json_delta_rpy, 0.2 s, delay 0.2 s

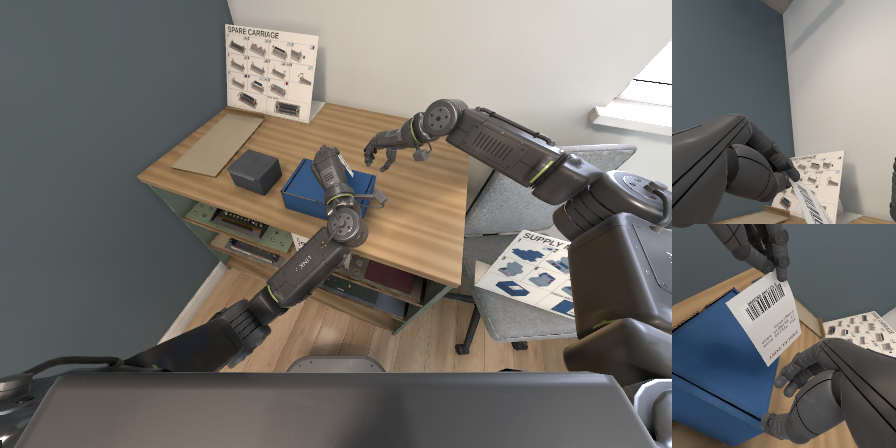R 609 -112 936, 8 12 -99, 48 86 14, 26, tips 13 20 105, 18 59 105, 3 59 106, -11 59 102, -24 61 92. L 571 -2 1002, 94 -9 -33, -32 -53 -78, 0, tips 8 -40 102, 17 -38 104, 3 -44 106, -10 -42 102, -23 -44 92. Base. Head 0 54. Camera 127 -2 1340, 58 0 -82, 0 -100 0

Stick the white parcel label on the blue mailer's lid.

{"right": {"position": {"x": -0.2, "y": -1.1, "z": 0.0}}, "left": {"position": {"x": 2.0, "y": -5.7, "z": -8.8}}}
